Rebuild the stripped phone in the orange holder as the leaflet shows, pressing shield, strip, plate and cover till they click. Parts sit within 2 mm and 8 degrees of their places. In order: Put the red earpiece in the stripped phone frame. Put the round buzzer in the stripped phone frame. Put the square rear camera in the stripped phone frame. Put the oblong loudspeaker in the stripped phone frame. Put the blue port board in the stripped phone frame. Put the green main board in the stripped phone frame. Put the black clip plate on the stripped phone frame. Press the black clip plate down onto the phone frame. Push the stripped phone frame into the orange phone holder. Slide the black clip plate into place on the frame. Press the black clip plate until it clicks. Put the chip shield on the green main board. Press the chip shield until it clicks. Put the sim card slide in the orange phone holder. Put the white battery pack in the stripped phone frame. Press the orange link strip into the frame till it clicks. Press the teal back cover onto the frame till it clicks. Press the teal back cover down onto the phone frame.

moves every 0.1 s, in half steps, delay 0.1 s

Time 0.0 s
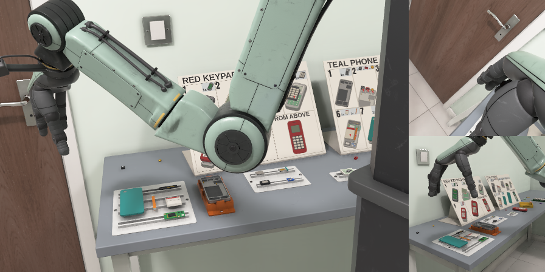C522 R419575444500600500447500585115t519487648i527625649m505626650r484626645e509564404

hold
Rm500498500
Ri497500500m500477498r500488501
Ri495500500m501448482r500451492
Ri493500499m502436455r502430465
Rm502453450r503440438
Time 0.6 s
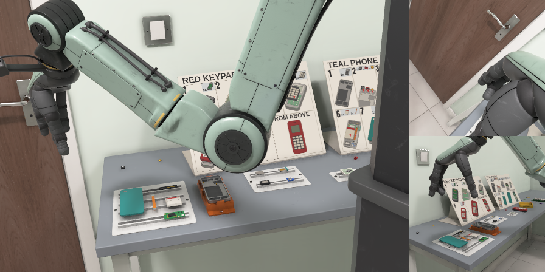C522 R419575444500600500447500585092t519487648i522623649m506573630r483576636e509564404

Rm502480464r504472445
hold
Rm500498492r500500491
Ri500501500m500500494
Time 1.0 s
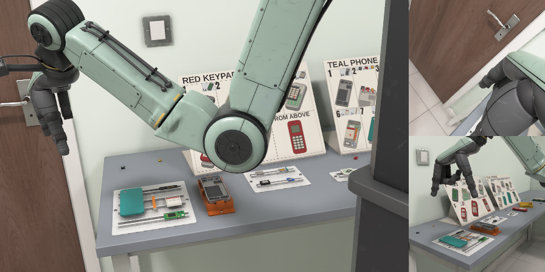C522 R419575444500600500447500585080t520487647i520621650m508553595r487548581e509564404

R508496509t500503501i500497500m500500496
R520492522t500507501i500494500
R533488538t500510501i500491500
R545482551t500511500i500490500
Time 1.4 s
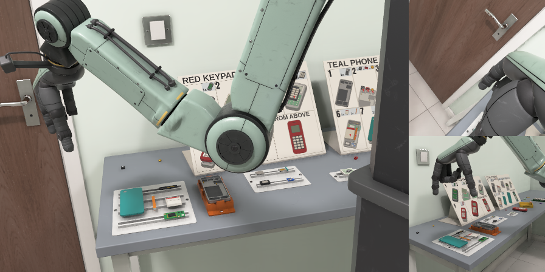C522 R422574447500600500447500585073t520492649i520616650m508553590r487548580e510565405

R553478563t500510500i500490500
R561476571t500510500i500489498
R568474576t500510500i500489492
R568472576t500510495i501490486
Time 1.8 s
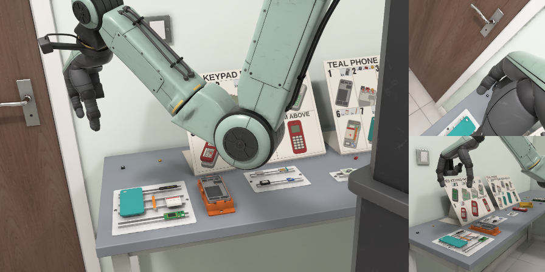C522 R436568463500600500447500585050t520507649i520599647m508553590r487548580e516566410

R568472579t501511488i502491483
R568472579t501510484i502492488
R567474577t501507487i501491495
R567474577t501507491i501490499
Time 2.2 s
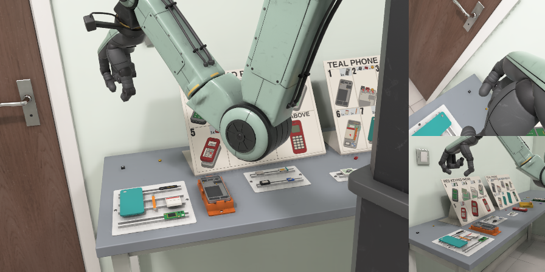C522 R450563478500600499447500585032t521519635i522588631m508553590r487548580e518565415

R567472577t501508495i501489500
R568472579t501510498i501495500
R570474577t501508499i501495500
R570474577500504500500t500506500
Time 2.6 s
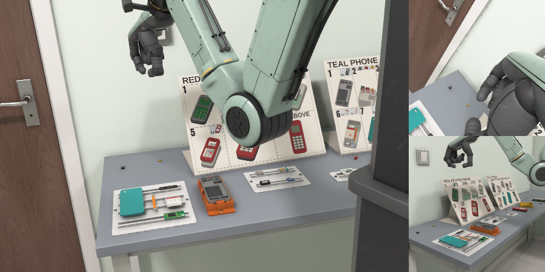C522 R467556497500600500447500584015t522531629i524578631m508553590r487548580e521563428

R571474573499506501500t500507500i500497500
R574474573499506501500t500499499i500497499r500500499
R578476569500508503500t501507496i502489495m500500497r500500497
R584480564500508503500t500499500i500499500m500500501r500500499
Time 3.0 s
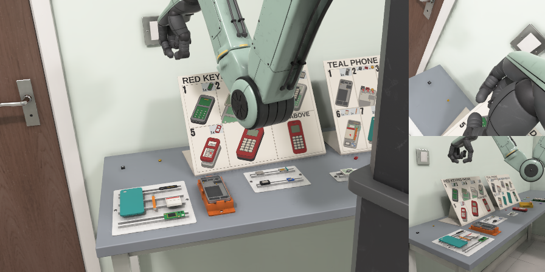C522 R481551511498600498450501586009t522534628i524574630m508552590r487548580e523560437

R586484557500508503500t499502501i499503501m500500501r500500501
R586486548500508503500t500501500i500502501m500500501r500500501
R584490537499508501500t500502501i500503501r500500501
R580496527499508501500
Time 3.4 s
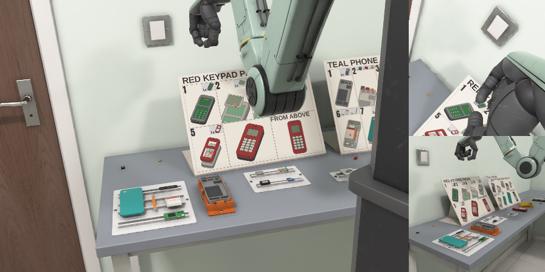C522 R500548523495600498455500589005t522538628i524573630m508552590r487548579e531557445

R573502514499508501500t500500501i499502501
R566510504499506501500
R562520494500506503500
R560528485500508503500
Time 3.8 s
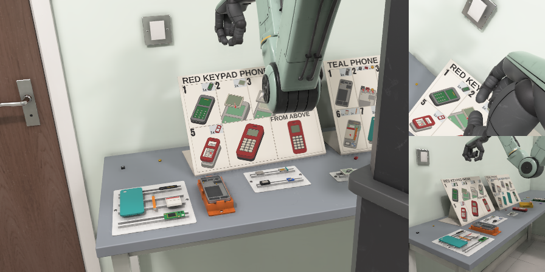C522 R515549525493600497460500591006t522538629i524575631m508552589r487548580e539557446

R556538475499508501500
R551546466499506501500
R548556458500508503500
R547564451498510504500
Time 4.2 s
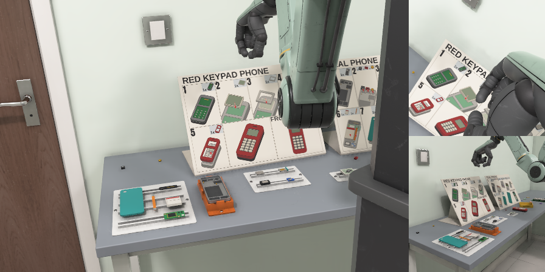C522 R527558519491600497465500594006t522538629i524575631m508552589r487548580e544562436

R543572443497510503500
R538576438497510503500
R533578436498510504500
R531580436498508504500
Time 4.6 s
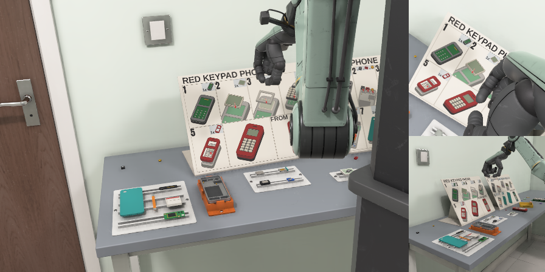C522 R536574507487599496472500596006t522538629i524575631m508552589r487548580e546568416

R532580435498508504500
R532580435499510501500
R532580435499510501500
R529578434498508504500
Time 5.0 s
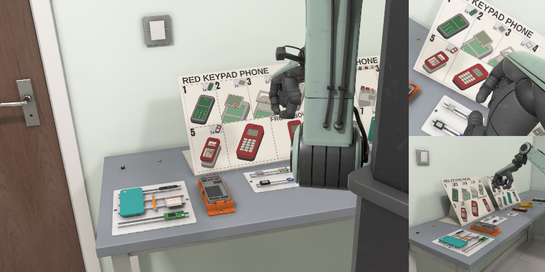C522 R544594490483599496479500598006t522538629i524575631m508552589r487548580e540570388

R529578434498508504500
R531578436499508501500
R529574440499506501500
R526566446500506500500
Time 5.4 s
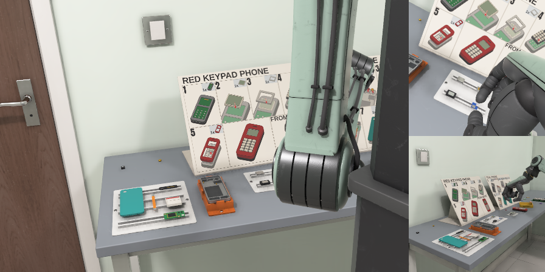C522 R550611476480598497485500599006t522538629i524575631m508552589r487548580e531567374

R521556455500506500500
R515544464
R511528476
hold
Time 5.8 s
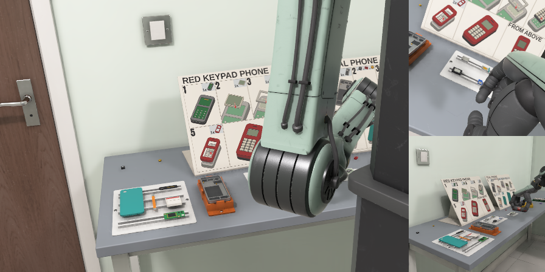C522 R553620469479598498487500599006t522538629i524575631m508552589r487548580e525565371

hold
R503500503
R512500513500502500500
R523500525
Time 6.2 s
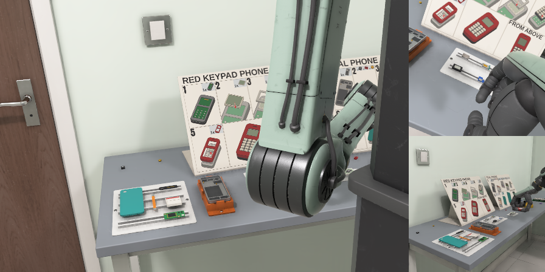C522 R555621469480598498488500599006t522538629i524575631m508552589r487548580e525565372

R535502538500504500500
R546502550500508500500
R554502561500512500500
R560502567500514500500
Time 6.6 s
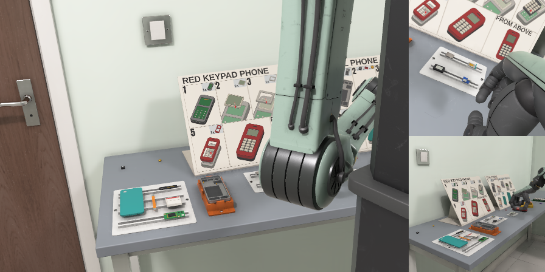C522 R565621480479598499494500600006t522538629i524575631m508552589r487548580e532569382

R566502570500514500500
R568502573500516500500
R570502575500518497500
R567502574500518497500
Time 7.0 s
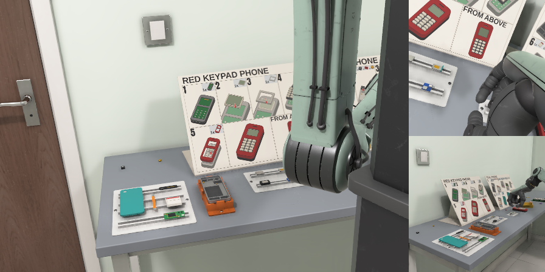C522 R579622496479598500505501600006t522538629i524575631m508552589r487548580e543570397

R567502574501518499500
R568502573501518499500
R568502573501518499500
R567504572501518499500
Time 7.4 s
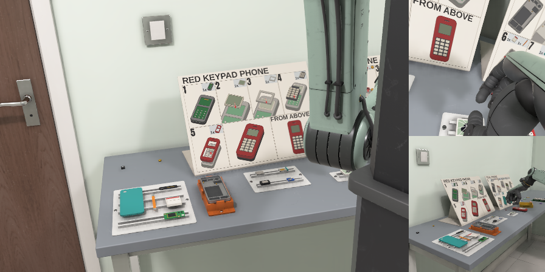C522 R593623510479598503517501599006t522538629i524575631m508552589r487548580e551569408

R560504567500514497500
R553504560500512497500
R544506550503510497500
R535512538503508497500
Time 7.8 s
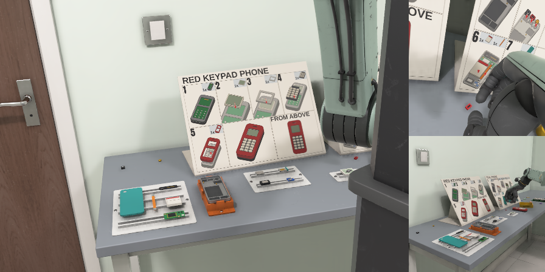C522 R606624525479598505527501596006t522538629i524575631m508552589r487548580e562565421

R526520528501506499500
R519526520501506499500
R510530510
R503526503
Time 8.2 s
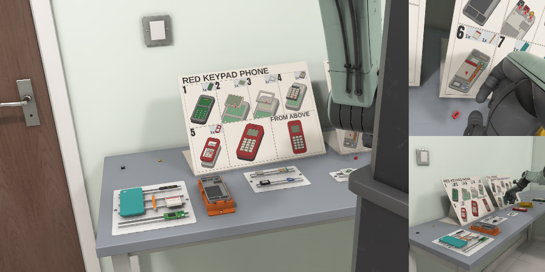C522 R611629531480598506531500595006t522538629i524575631m508552589r487548580e567562429

R499514499
R499504499
hold
hold
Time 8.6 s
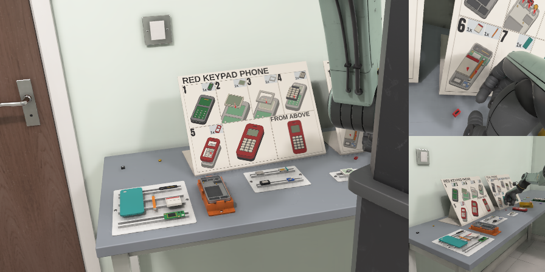C522 R611631531480598507531500595006t522538629i524575631m508552589r487548580e567562429

R499496501
R497490503499498499500
R496492501497492497500
R496498501499486496500
R494500503499480496500
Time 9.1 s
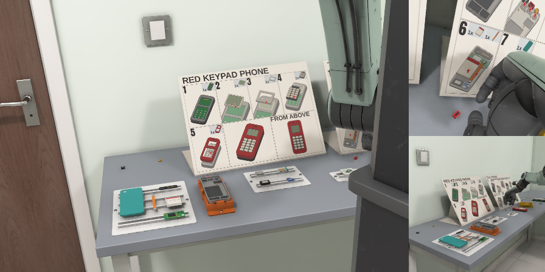C522 R611630531481598505529500596006t522538629i524575631m508552589r487548580e567562429

R494500503499476493500
R496498504500472492500
R493498504500468492500
R493500504499466490500
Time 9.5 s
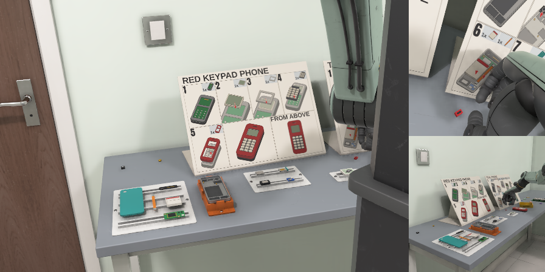C522 R610630532487599502508500600006t522538629i524575631m508552589r487548580e570560432

R491500503499466490500
R494500503500466492500
R494500503500468492500
R494498503502468490500
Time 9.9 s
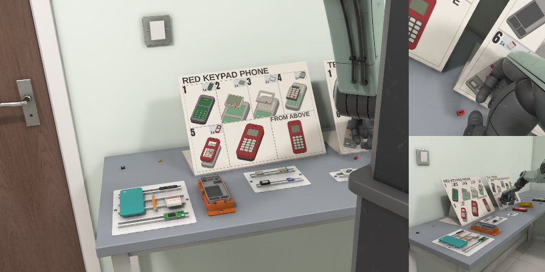C522 R609630532494600499482500598006t522538629i524575631m508552589r487548580e572557436

R493500501503466492500
R493500501503466492500
R494498500505466490500
R492500500504466493500
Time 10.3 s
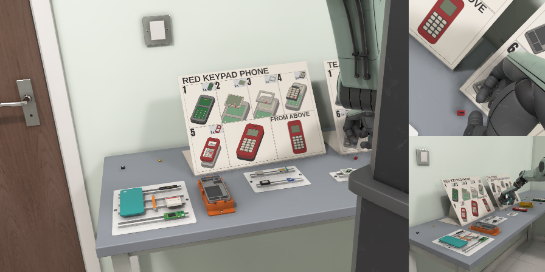C522 R608630532502600501458500591006t522538629i524575631m508552589r487548580e574555439

R493500501504468493500
R496500501504472493500
R496500501504474493500
R496498501504478496500
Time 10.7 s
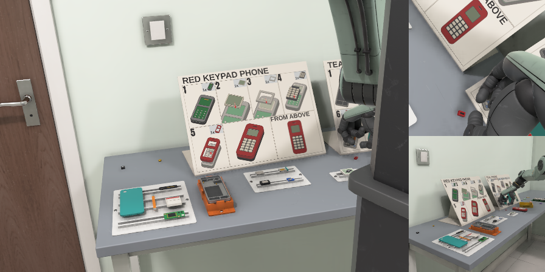C522 R606630533507600505438500578006t522538629i524575631m508552589r487548580e576553442

R496498501503484497500
R494504500501490499500
R494506500
R497504500500498500500
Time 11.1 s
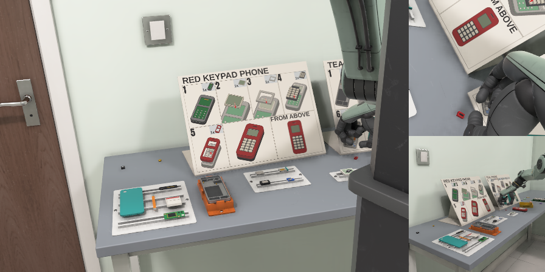C522 R605631533508599508429500571006t522538629i524575631m508552589r487548580e577552443

hold
R500500500
hold
R500502500
R500516500
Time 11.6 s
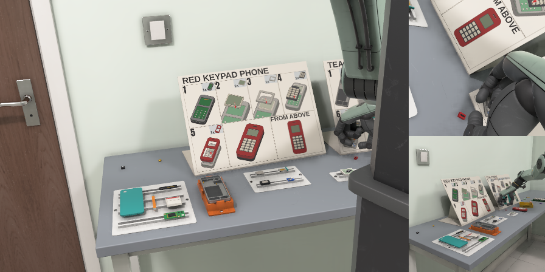C522 R605631533508599508429500570006t522538629i524575631m508552589r487548580e577552443

R500530500
R500538500
R501540499500498500500
R501534499
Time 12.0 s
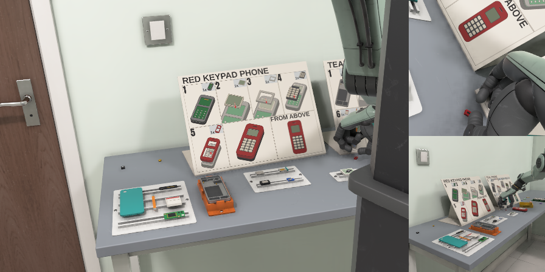C522 R605637533508599508429500570006t522538629i524575631m508552589r487548580e578550445

R501522501
R500514500
hold
Ri500502502
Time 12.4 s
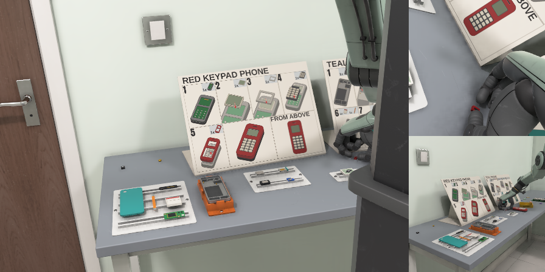C522 R606641533508599509428500570005t523538628i524574629m508552589r487548580e581548448

hold
R500510497t499501501i499501502
R499504496t500504501i500497502
R499496496
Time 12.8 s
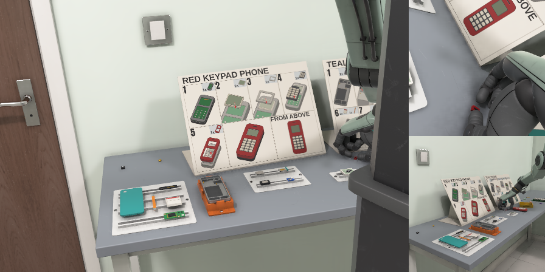C522 R606641533508599509428500570005t523539628i524574629m508552589r487548580e581548448

Rt500504500i500496501
Rt500503500i501495500
Rt500503500i501495500
R500498500t500503500i501495500
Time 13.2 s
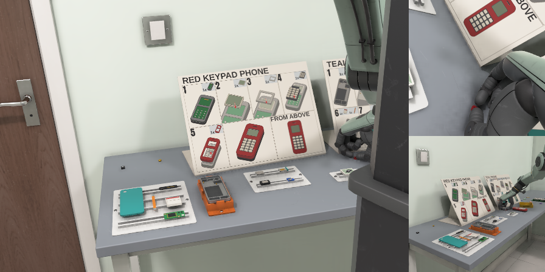C522 R606640533508599508428500570000t522544629i525569631m508552589r487548580e580549447

Rt500504500i500495500
Rt500500499i500499499
Rt500502498i500498498m500500498r500500497
Rm500500496r500500496
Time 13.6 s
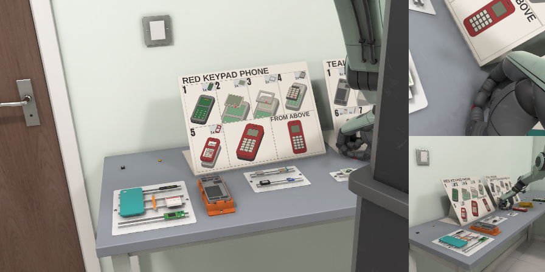C522 R606640533508599508428500570000t522544629i525566631m508552589r487548580e580549447

Rt500504498i500497498
Rm500500496r500500496
R500494500m500500496
R500486500m500500496r500501497
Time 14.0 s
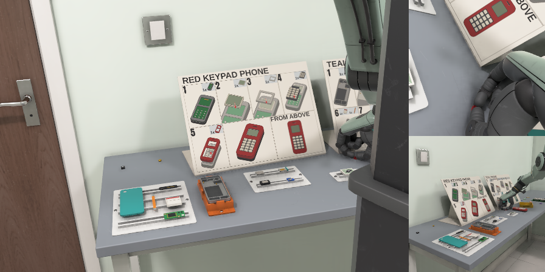C522 R606640533508599508428500570000t522544629i525566631m508552585r487548575e580549447

R500482500
R500482500
R500488500m500500499r500501498
R499496499500500500500
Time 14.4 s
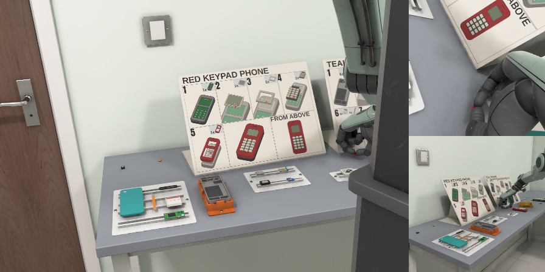C522 R606636533508599508428500570000t522544629i525566631m508553581r487549573e579550445

hold
hold
R499482501
R494466500500502500500
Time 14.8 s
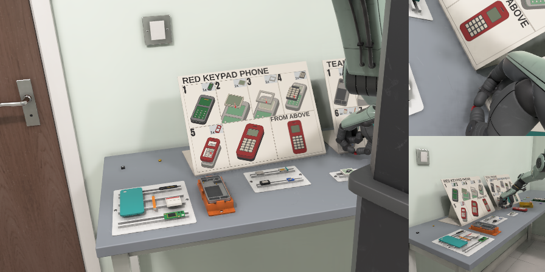C522 R605636533508599508428500570000t522544629i525566631m508553580r487550571e578551444

R485462495500504500500
R473466492500506500500
R461474487500508500500
R450484484499508501500
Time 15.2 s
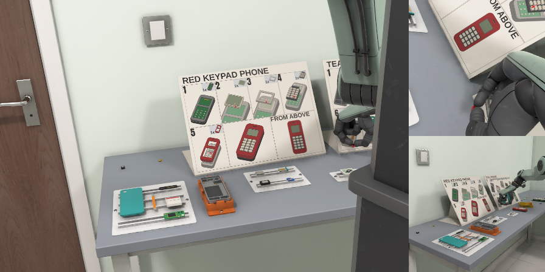C522 R602628532509599509430500572000t522544629i525566631m508553580r487550571e574555440

R436494481499510501500
R423498476499512501500
R410500471499514501500
R403500470499518501500
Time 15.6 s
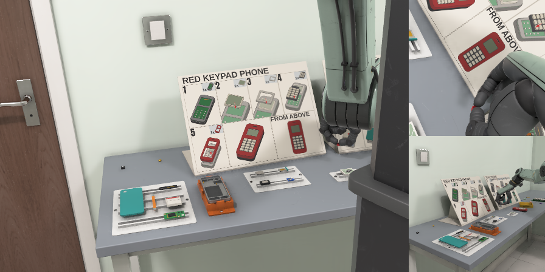C522 R586626527509599507437500578000t522544629i525566630m508553580r487550571e560564427

R401502470500520503500
R399502471501520501500
R401502470499520501500
R399502468500520503500
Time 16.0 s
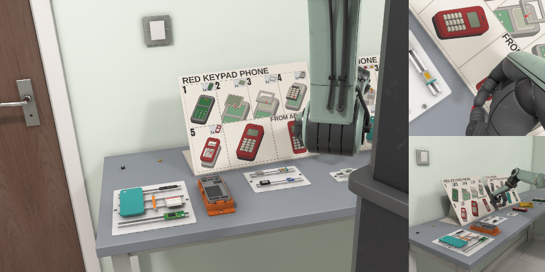C522 R564626521509599505450500586000t522544629i525566630m508553580r487550571e548569412

R401500470500520503500
R401500470500520503500
R401500470500520503500
R401500470500520503500
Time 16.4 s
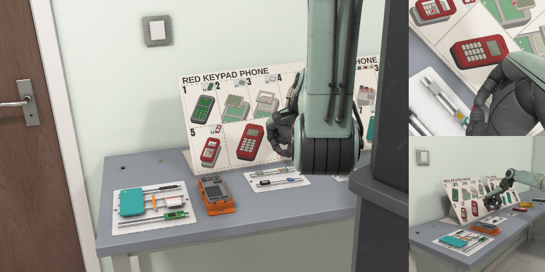C522 R545626515509600503462500593000t522544629i525566630m508553580r487550571e544570402

R401500470500520503500
R401500470500518503500
R399502468500518503500
R402500471500516503500
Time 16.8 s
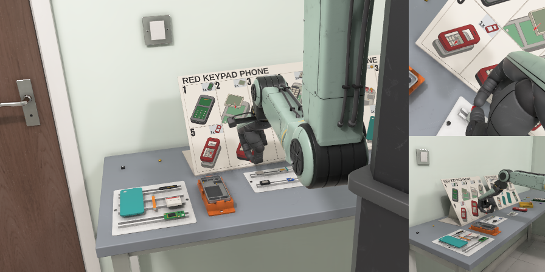C522 R520626507509600502478500598000t522544629i525566630m508553580r487550571e544570393

R412502473500514503500
R420504476500512503500
R436512481500508503500
R454518486500506503500
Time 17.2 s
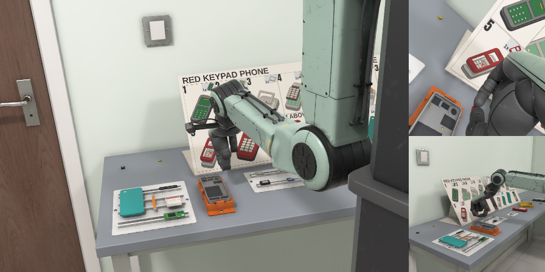C522 R503626502508600501488500599000t522544629i525566630m508553580r487550571e544570394

R473522492
R489522497499502501500t502503499
R497514500
R500504500
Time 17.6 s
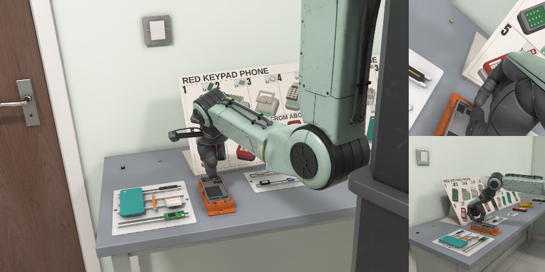C522 R496631500507600501491500600000t522544629i525566630m508553580r487550571e543570396

hold
hold
R501506499
R501510499500498500500
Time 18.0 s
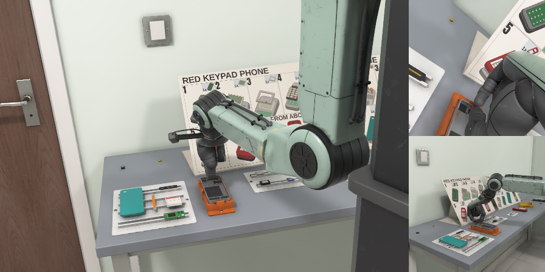C522 R496631500507600501491500600000t523544629i525566630m508553580r487550571e543570396

R501510499
R500508500
hold
R500506497
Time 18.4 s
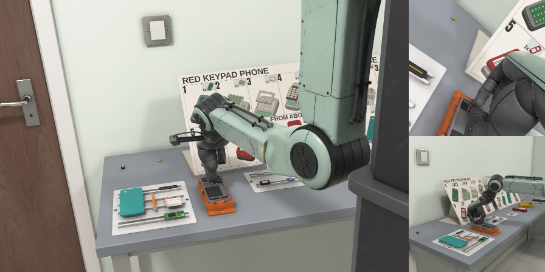C522 R497633500507600501490500600000t523544630i525565629m508553580r487550571e543570396

Rt500505497i500498501
hold
hold
R501502499
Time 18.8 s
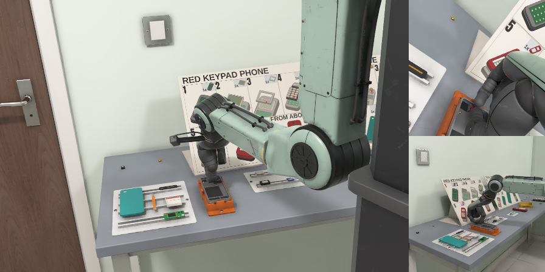C522 R496633500507600501491499600000t523544630i525565629m508552580r487550571e543570396

R501500499
R501500499499498501500
hold
R501502499
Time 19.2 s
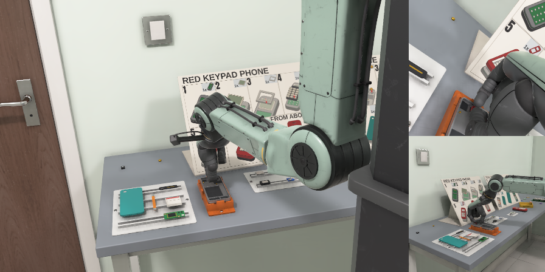C522 R497633500506600501490500599000t522544629i525566631m508552580r487550571e544570395

R503504500
hold
hold
R501500499
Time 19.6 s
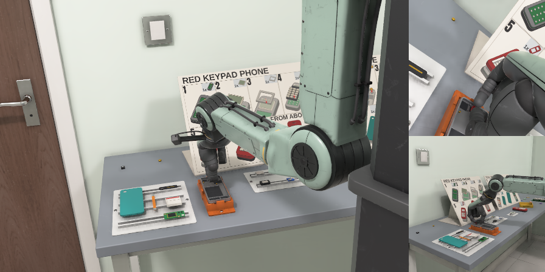C522 R497633500506600501490500599000t522544629i525566630m508552580r487550571e544570395

hold
R497500500500498497500
R494500500
R497502500
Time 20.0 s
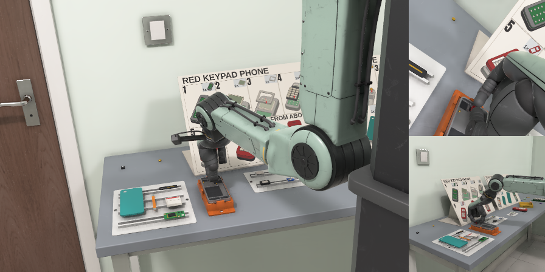C522 R497632500507600501489500599000t522544629i525566631m508552580r487550571e543570395

R497504500
hold
R500504500
hold
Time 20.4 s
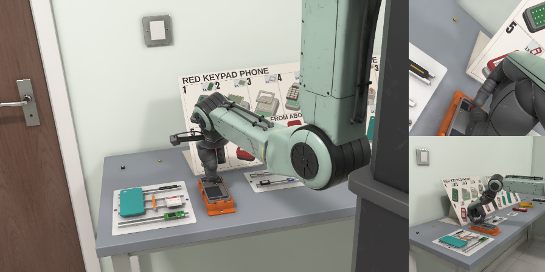C522 R496633500507600501489500599000t522544629i525566631m508552580r487550571e543570396

hold
R500502500499500499500t500502499i500499500
R500500500t500501500i500500501
R500492500t500499500i500501500
